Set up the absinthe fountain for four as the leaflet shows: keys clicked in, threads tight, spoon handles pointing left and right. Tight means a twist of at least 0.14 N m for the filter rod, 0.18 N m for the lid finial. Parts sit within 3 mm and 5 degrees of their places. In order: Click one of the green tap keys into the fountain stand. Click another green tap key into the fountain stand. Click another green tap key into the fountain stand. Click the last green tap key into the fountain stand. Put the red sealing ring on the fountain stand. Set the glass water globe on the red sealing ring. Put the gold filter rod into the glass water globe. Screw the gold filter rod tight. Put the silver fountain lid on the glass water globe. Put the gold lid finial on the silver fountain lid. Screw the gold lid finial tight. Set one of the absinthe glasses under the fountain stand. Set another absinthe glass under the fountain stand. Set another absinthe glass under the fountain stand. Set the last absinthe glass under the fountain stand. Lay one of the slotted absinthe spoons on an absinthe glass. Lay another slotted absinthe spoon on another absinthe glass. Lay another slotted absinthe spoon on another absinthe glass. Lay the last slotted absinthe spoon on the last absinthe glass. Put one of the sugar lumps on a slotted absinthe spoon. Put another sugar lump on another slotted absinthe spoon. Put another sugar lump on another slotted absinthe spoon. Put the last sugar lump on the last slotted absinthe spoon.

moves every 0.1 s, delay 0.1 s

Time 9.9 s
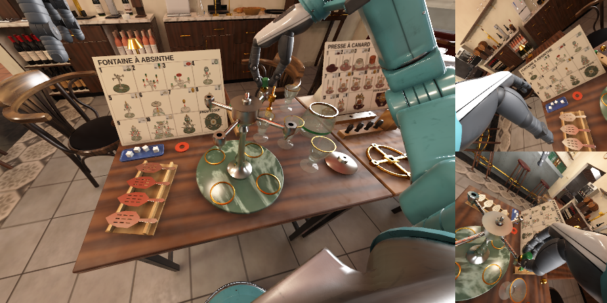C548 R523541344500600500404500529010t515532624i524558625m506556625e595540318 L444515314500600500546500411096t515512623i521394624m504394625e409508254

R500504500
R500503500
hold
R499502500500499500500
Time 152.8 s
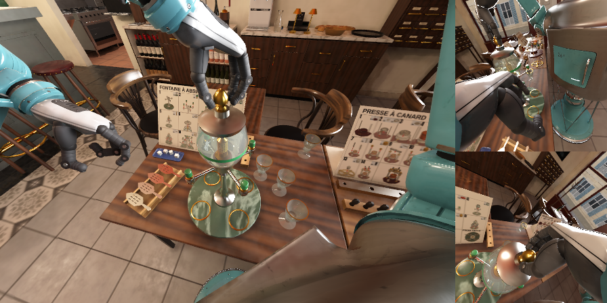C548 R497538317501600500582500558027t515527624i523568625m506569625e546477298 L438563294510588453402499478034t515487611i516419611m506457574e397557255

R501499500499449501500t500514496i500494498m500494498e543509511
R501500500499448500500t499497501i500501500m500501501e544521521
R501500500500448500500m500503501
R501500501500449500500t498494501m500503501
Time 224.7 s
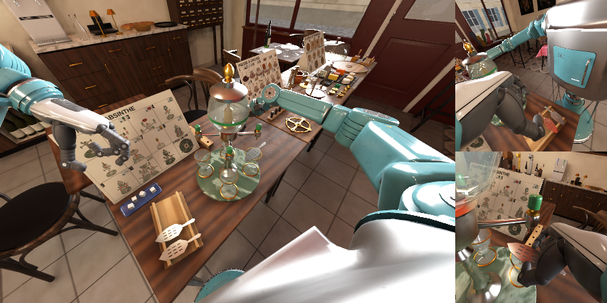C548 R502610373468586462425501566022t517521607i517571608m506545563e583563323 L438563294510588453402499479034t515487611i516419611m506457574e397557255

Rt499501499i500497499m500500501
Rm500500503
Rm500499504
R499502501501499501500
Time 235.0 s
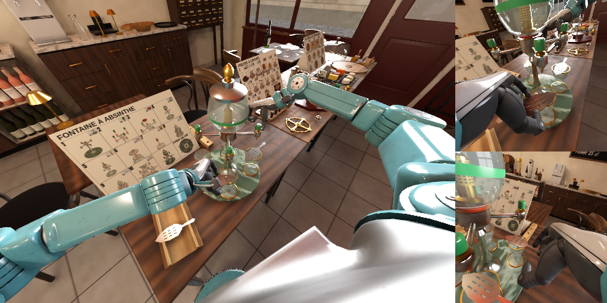C548 R522600372467587462424499565025t516519607i517575608m506543574e597557317 L493608315550586509522498402022t518479607i517430608m506455563e409577255

L508500506501481500500i501505498e526508510
L508500506500481501500i501504498e528505511
L508501507500481501500e530505510
L509503507500481500500t500498499m500501501e530503510
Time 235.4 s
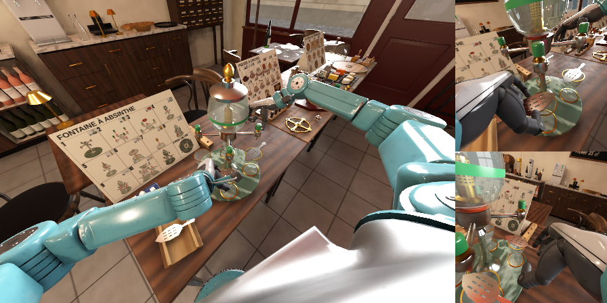C548 R522600372467587462424499565025t516519607i517575608m506543574e597557317 L496608318546586522545499411022t517479607i517429608m506455564e420580259

L510505507500481500500i500504499m500501502e529497512
L509505508500484501500m500501503e527495511
L507505507500488501500e522498507
L505504504500492500500e515501503
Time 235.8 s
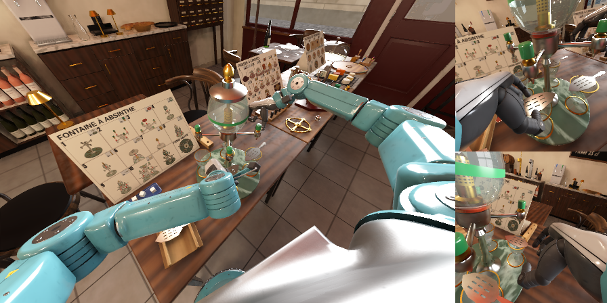C548 R522600372467587462424499565025t516519607i517575608m506543574e597557317 L500610322537587534570499428022t517479607i517429608m506456566e432580264

hold
hold
L500500500
hold
L500503500
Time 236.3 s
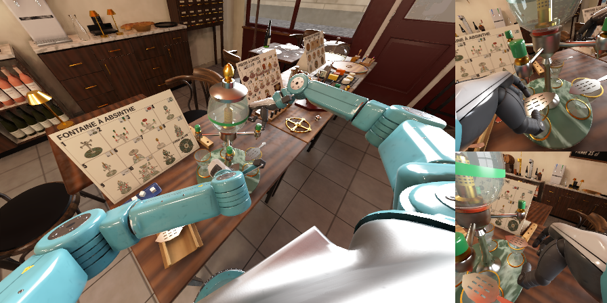C548 R522600372467587462424499565025t516519607i517575608m506543574e597557317 L501611323534587537575499433022t517479607i517429608m506456567e436581265

L499507499
L498509499
L498508499
L499505500
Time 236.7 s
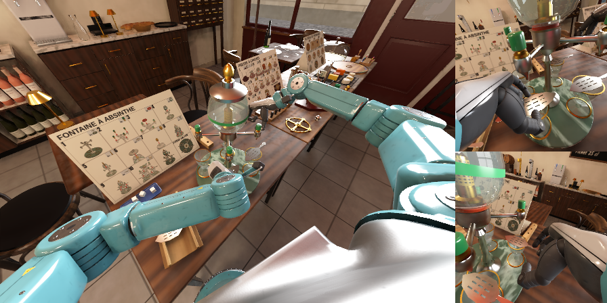C548 R522600372467587462424499565025t516519607i517575608m506543574e597557317 L501613323534587537575499433022t517479607i517429608m506456567e435582264

hold
hold
L500500500500501500500t500499499i501503499m500500501
Lt500499500i500501500m500500501
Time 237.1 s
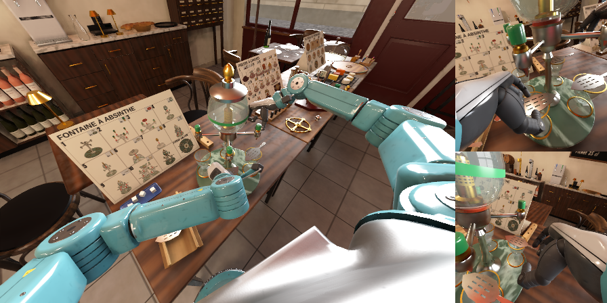C548 R522600372467587462424499565025t516519607i517575608m506543574e597557317 L501615323534587537574499433022t517479607i517429608m506456567e435582263

L500501500500501500500t500501500i500499500m500500499
Lt500502500i500498500m500500499
Lt500503500i500497500
L500499500
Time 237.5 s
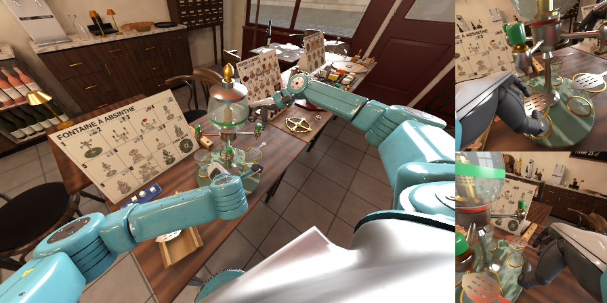C548 R522600372467587462424499565025t516519607i517575608m506543574e597557317 L501615323535587536574499432022t517480607i517429608m506456567e435582263

L499492499t499503500i499497500
L497486497t498504501i499495501
L494486495500505500500t499502500i499497500m500500502
L491489493499511500500t500500499m500500505e476491499
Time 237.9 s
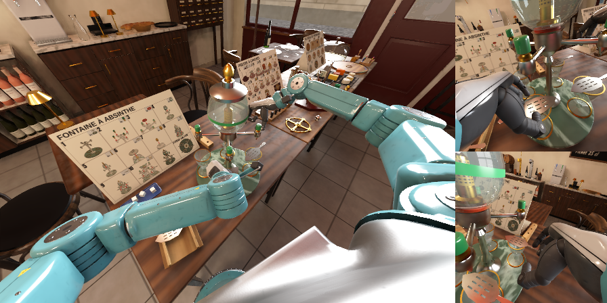C548 R522600372467586462424499565025t516519607i517575608m506543574e597557317 L500611322535587536573499432027t516483607i516425608m506456567e434581264

L487493491499516500500t500499499m500500506
L485497490500518501500
L484500489500519501500m500500503
L484501489499519501500
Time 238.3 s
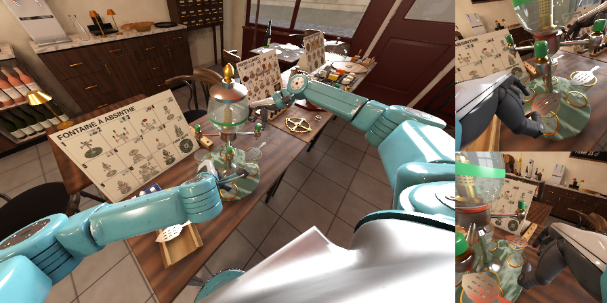C548 R522600373467586462424499565025t516519607i517575608m506543574e597557317 L495609318541587526555499417027t516482606i516424608m506456573e422579262

L483502490499519501500
L483503490500519501500e465487485
L483503489500519501500
L484504489500519501500
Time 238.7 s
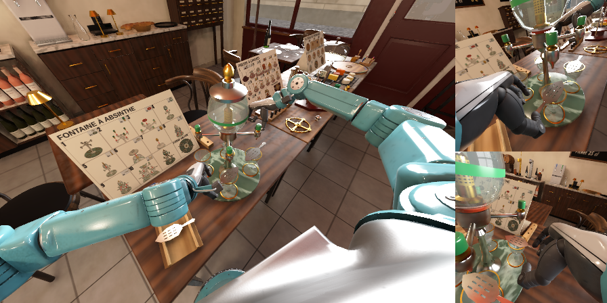C548 R522600372467586462424499565025t516519607i517575608m506543574e597557317 L488610312545588514530500404027t516482606i516424608m506456574e407575255

L485505490500520501500
L485505491500519501500
L485506491499519501500
L485507491499519501500
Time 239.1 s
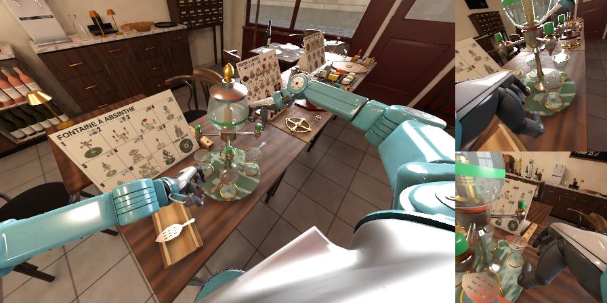C548 R522600372467586462424499565025t516519607i517575608m506543574e597557317 L481612307546589501501500400027t516482606i516424608m506456574e396569248

L486507491500519501500
L487507492500519501500e488478496
L488507492500519501500
L488507493500519501500
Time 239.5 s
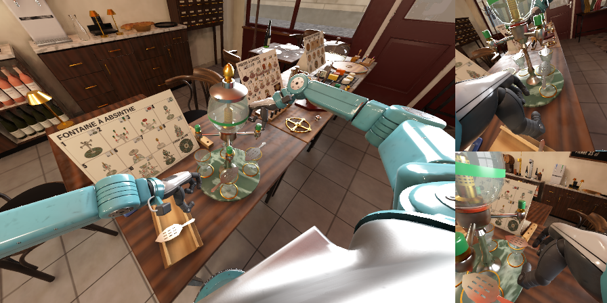C548 R522600372467586462424499565025t516519607i517575608m506543574e597557317 L475615303543590488473500404027t516482606i516424608m506456574e389562245

L489508493499520501500
L489508494499519501500
L490508494500519500500
L490508493500519500500
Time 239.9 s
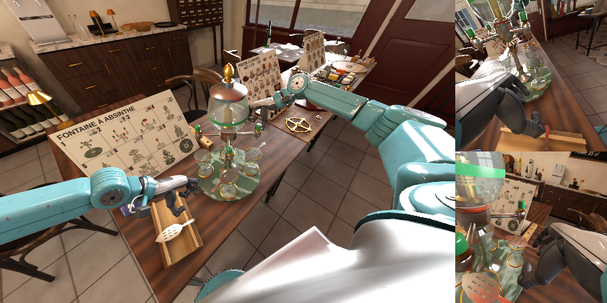C548 R522600372467587462424499565025t516519607i517575608m506543574e597557317 L471618300537590477451499413027t516482606i516424608m506456574e388554245

L491507493500520500500
L493507494500520500500
L494507494500520500500
L493507494500520500500
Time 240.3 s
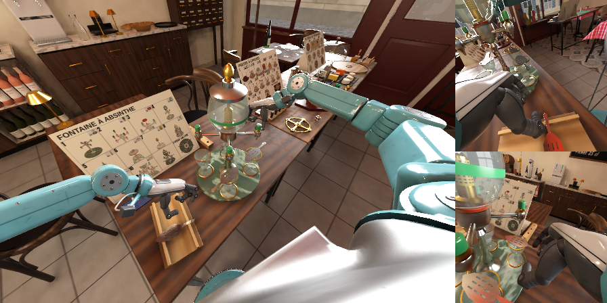C548 R522600372467587462424499565025t516519607i517575608m506543574e597557317 L466621297528590467426499433027t516482606i516424608m506456574e389559245

L493507495500519500500
L494506495500519500500
L495505495500519500500
L495506495499519501500
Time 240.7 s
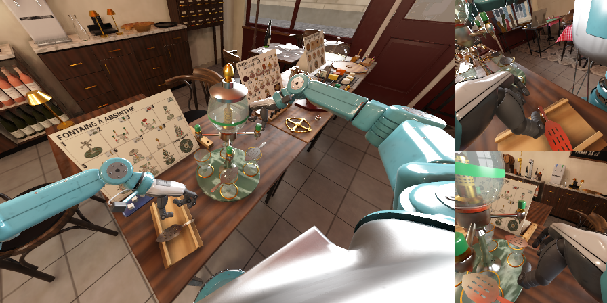C548 R522600372467587462424499565025t516519607i517575608m506543574e597557317 L463624294518590460410499457027t516482606i516424608m506456574e392564248

L495506495499519501500e514500514
L495505495499520500500e514499514
L495504496500520500500
L496504495499519500500
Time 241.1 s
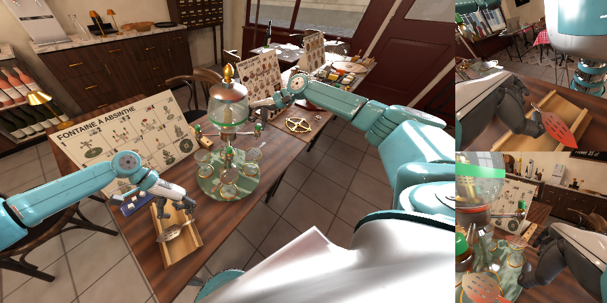C548 R522600372467587462424499565025t516519607i517575608m506543574e597557317 L460626292506590456401499485027t516482606i516424608m506456574e398564253

L497504495499519500500
L497504495499519500500
L496504496499519501500
L496504496499519501500
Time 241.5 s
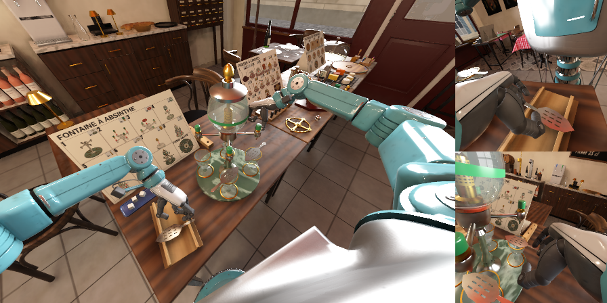C548 R522600372467587462424499565025t516519607i517575608m506543574e597557317 L459628290496589455400500509027t516482606i516424608m506456574e404566258

L497503495499519500500
L498503495499519500500e517497511
L498503495499519501500
L498503496499519501500
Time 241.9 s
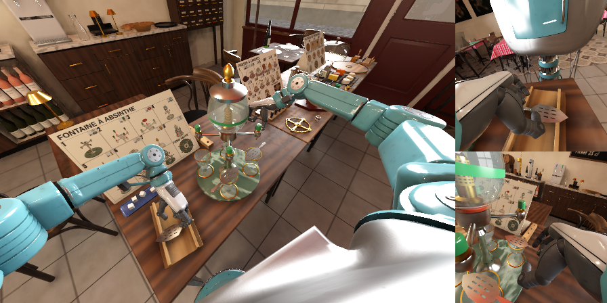C548 R522600373467587463424499565025t516519607i517575608m506543574e597557317 L457630288481588457408500540027t516482606i516424608m506456574e412566263

L498504495499519501500
L498504495499519501500
L497505495499519501500
L498505495499519501500
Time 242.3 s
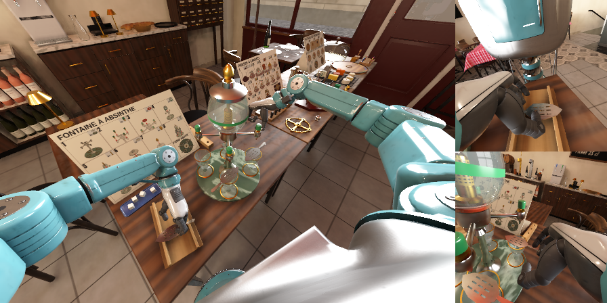C548 R522600373467587462424499565025t516519607i517575608m506543574e597557317 L455631286469588463423500564027t516482606i516424608m506456574e418566267

L499506496499519500500
L499507496499518501500
L499508497499514501500
L499507498499510500500e508507500
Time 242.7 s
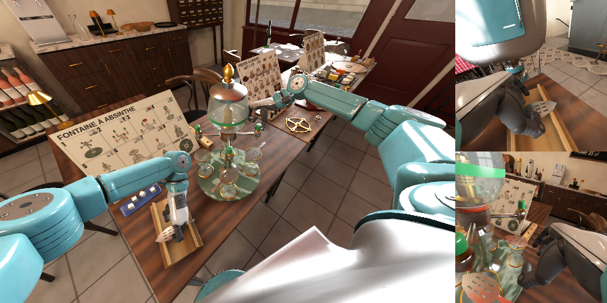C548 R522600373467587462424499565025t516519607i517575608m506543574e597557317 L454634285459587471443500582027t516482606i516424608m506456574e424567268

L499505499500506500500
L500502500
hold
hold
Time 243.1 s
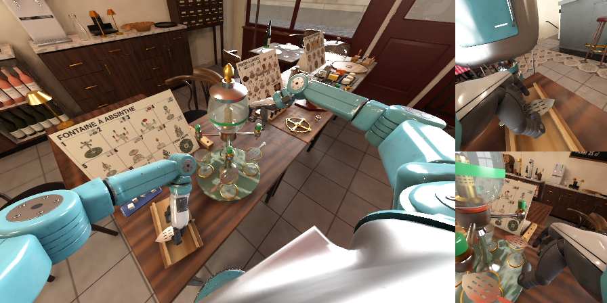C548 R522600372467587462424499565025t516519607i517575608m506543574e597557317 L454636284457587474449501586027t516482606i516424608m506456574e427569268

L500506499500499500500
L501512499e504510497
L501514499e505512496
L500512500e505510496
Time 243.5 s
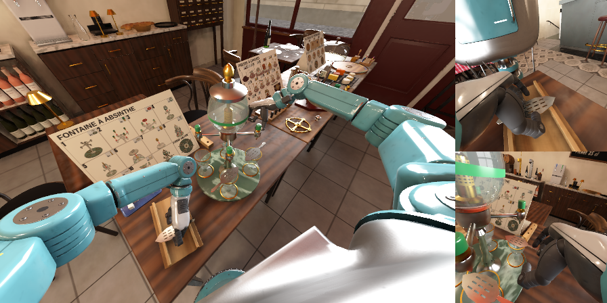C548 R522600372467587462424499565025t516519607i517575608m506543574e597557317 L454639284457587474449501586027t516482606i516424608m506456574e427571268

L500507500501500500500e503506498
hold
hold
hold
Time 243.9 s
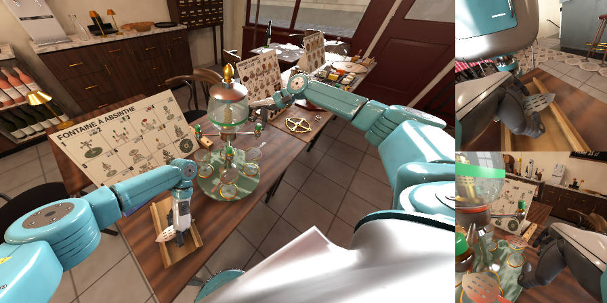C548 R522600373467587462424499565025t516519607i517575608m506543574e597557317 L454641284457587474449500586027t516482606i516424608m506456574e429574267

Lt501495500i501505500
hold
Li501505500
Lt500502500i500501500
Lt499500500i500502499m500500499
Lt499499499i500503498m500500497
Li500503499
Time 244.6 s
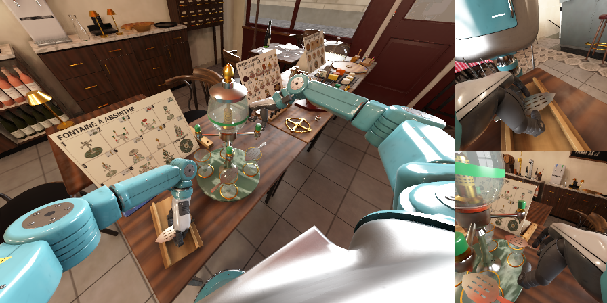C548 R522600373467587462424499565025t516519607i517575608m506543574e597557317 L454641284457587475449500586022t517480606i517429607m506456574e429574267

Lt500496499i500504499m500500497
Lm500500497
Lm500500497
Lt500498499i500503500m500500497
L500497500t500499499i500502500m500500497
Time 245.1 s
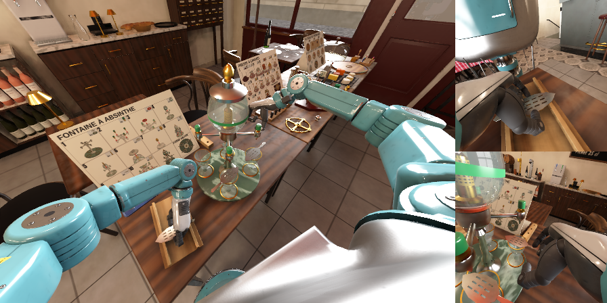C548 R522600373467587462424499565025t516519607i517575608m506543574e597557317 L454641284457587474449500586021t516479606i517429607m506456569e429574267

L500492500m500500499
L500488501500496500500
L501487502500490500500t500499500
L501488503500486500500
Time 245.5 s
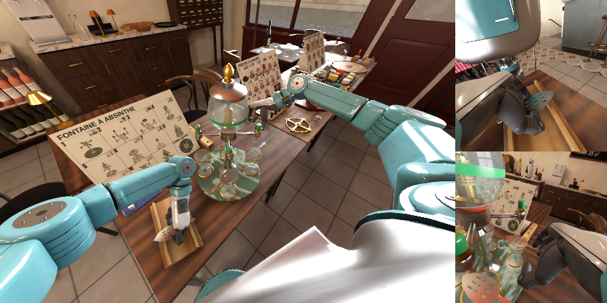C548 R522600373467586462424499565025t516519607i517575608m506543574e597557317 L454638284458587473445500584021t517478606i517429608m506456567e427572267

L501491505501483500500
L502493506501481500500
L502493506501481500500
L503494506501481501500
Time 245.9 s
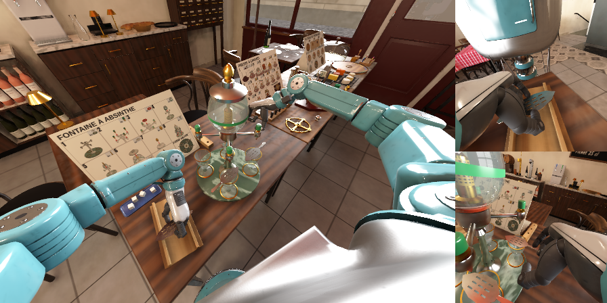C548 R522600373467586462424499565025t516519607i517575608m506543574e597557317 L455634286466587464426499567021t517478607i517429608m506456567e422571266

L502495506501481501500
L502495506501481500500e486497495
L502495507501481500500
L502494507501481500500
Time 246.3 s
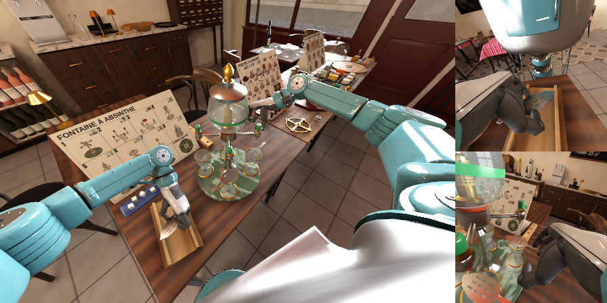C548 R522600373467587462424499565025t516519607i517575608m506543574e597557317 L457631289477587458410497544021t517478607i517429608m506456567e417571264

L503495507501481500500
L502495507501481501500
L502495507501480501500
L502494508501481500500
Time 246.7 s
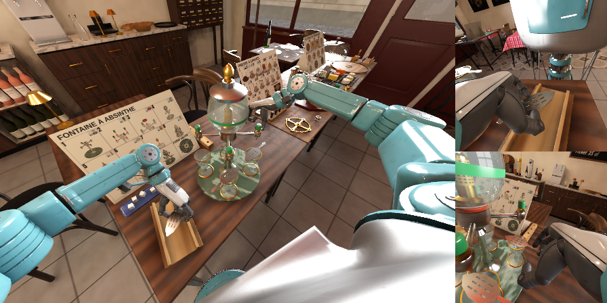C548 R522600373467586462424499565025t516519607i517575608m506543574e597557317 L458629291488588454401495517021t517478607i517429608m506456567e411571260

L502494508501481500500
L502494508501481501500e485497491
L501494509501481501500e485496491
L501494510501481501500e486497491
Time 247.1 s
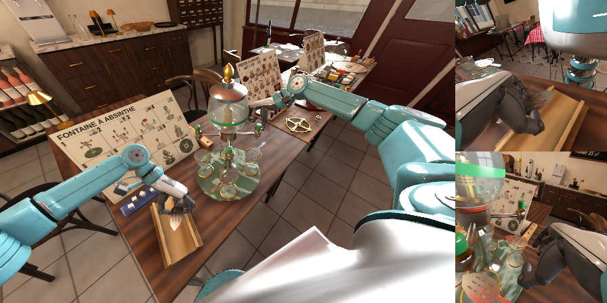C548 R522600372467586462424499565025t516519607i517575608m506543574e597557317 L459627295500588453401494488021t517478607i517429608m506456567e405570256

L502494510501481500500e487498490
L502493510501481500500
L501493510501481501500
L501493511500481501500
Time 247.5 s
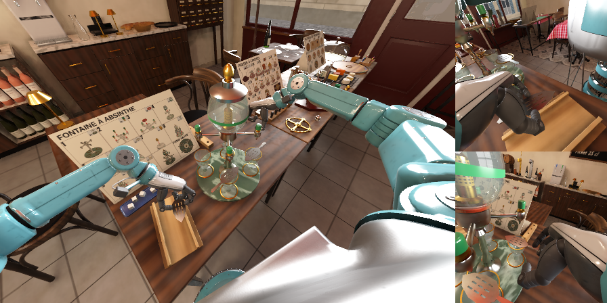C548 R522600372467587463424499565025t516519607i517575608m506543574e597557317 L461624299512589456408493461021t517478607i517429608m506456567e399569252

L502492512500481501500
L502492512501481501500
L502492512501481501500
L501492512500481500500
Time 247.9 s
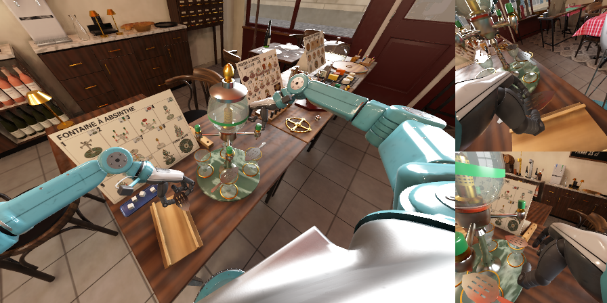C548 R522600372467586462424499565025t516519607i517575608m506543574e597557317 L462621305522590462423492436021t517478607i517429608m506456567e395567249

L502492513500481500500
L502492514501481500500e494490498
L502492514501481500500
L502492514500481500500
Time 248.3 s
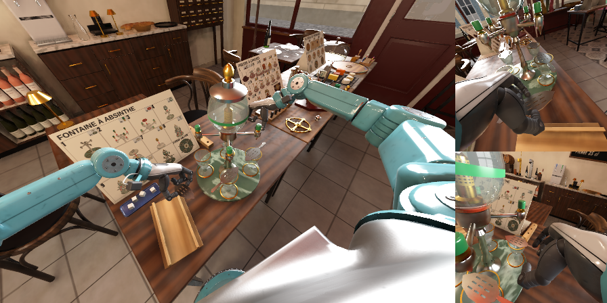C548 R522600372467586462424499565025t516519607i517575608m506543574e597557317 L463617311532590470444492417021t517478607i517429608m506456567e393565247

L502492514500481500500
L503493514501481500500
L503493514501480500500
L503492515500480499500
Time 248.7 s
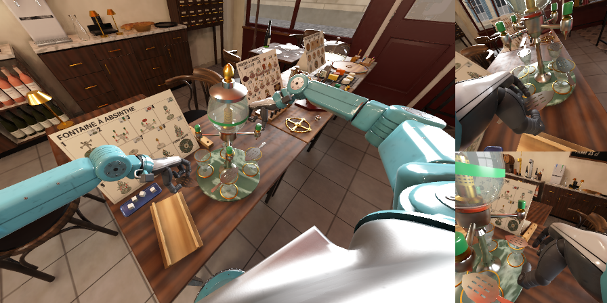C548 R522600372467587462424499565025t516519607i517575608m506543574e597557317 L464614317539590481469493405021t517478607i517429608m506456567e392562248

L503493515500481499500t500498499i500504499
L503494515501481499500m500500499
L504494514501481499500
L504494514501481499500m500499498
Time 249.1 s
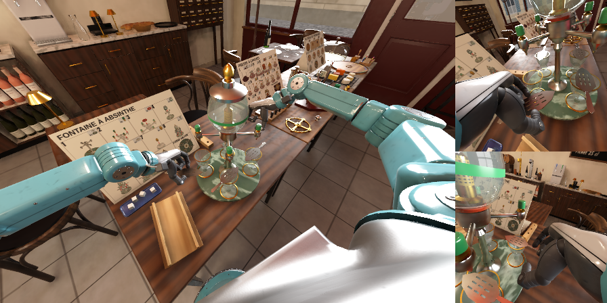C548 R522600372467587462424499565025t516519607i517575608m506543574e597557317 L465611323543590491494494400021t517478607i517429608m506456567e393561249

L505495515501481499500
L505496515502480499500
L505496515502480499500t501497499
L505496515502481499500i501505499m500500499e515505512
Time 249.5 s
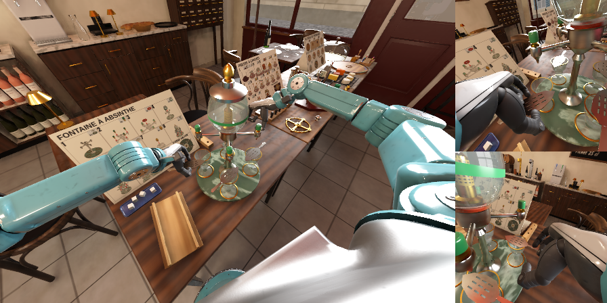C548 R522600372467587462424499565025t516519607i517575608m506543574e597557317 L467609331545589508526495403022t517478607i517429608m506455565e397565253

L506498515502481499500m500500498e517504513
L507499515502481499500t500497499
L508500515502481499500
L508502515502481500500t499497499i500504498
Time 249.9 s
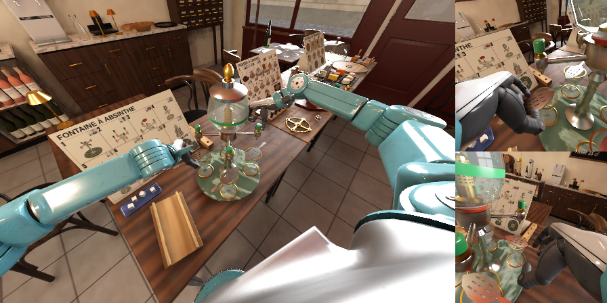C548 R522600372467587462424499565025t516519607i517575608m506543574e597557317 L470608338543588523551497414022t518479607i517429609m506455563e405567258

L509504516502481500500t499498499m500500501
L510506515502484500500t499497499
L509507512502488500500i501505498
L507507507501492500500i501504498
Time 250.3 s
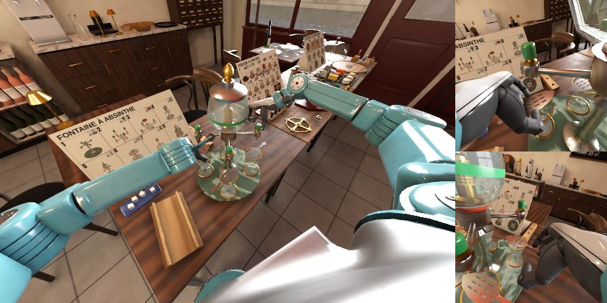C548 R522600372467587462424499565025t516519607i517575608m506543574e597557317 L474610345536587535571499430022t517478607i517429608m506455564e417571263

Lt500499499i501503499
Li500503499m500501502
Lm500501503
hold
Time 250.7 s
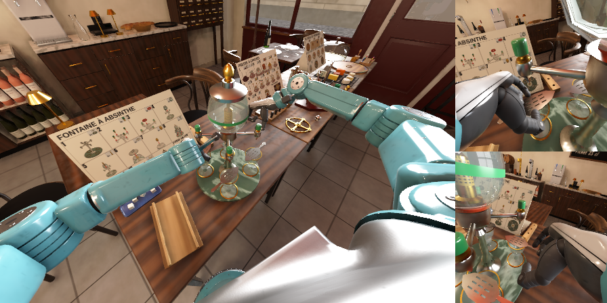C548 R522600372467587462424499565025t516519607i517575608m506543574e597557317 L475611347534586537575499434022t517478607i517429608m506456565e421572265

L500502501500501500500
L499505501500502500500
L499508500499503500500
L499508499
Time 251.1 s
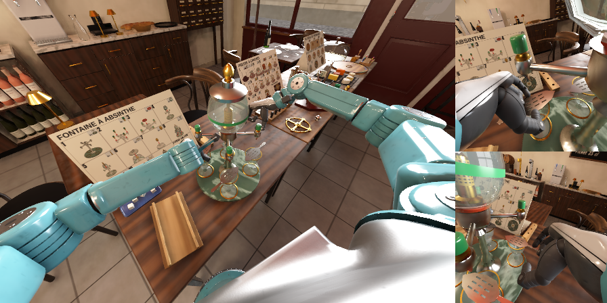C548 R522600372467587462424499565025t516519607i517575608m506543574e597557317 L474613347535587536573499432021t517478606i517429608m506456567e421573265

L500506499e499500500
L500503500e500498500
Le500499500
hold
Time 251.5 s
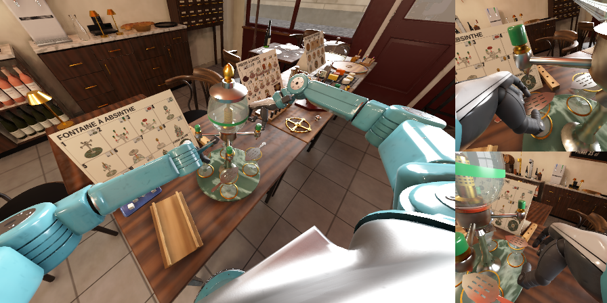C548 R522600373467587463424499565025t516519607i517575608m506543574e597557317 L474615347535587535573499431021t517479606i517429608m506456567e420573264

hold
R500500500t501500501i500501502
Rt501496508i498507510
Rt503486515i498518516
Rt499476515i499524513
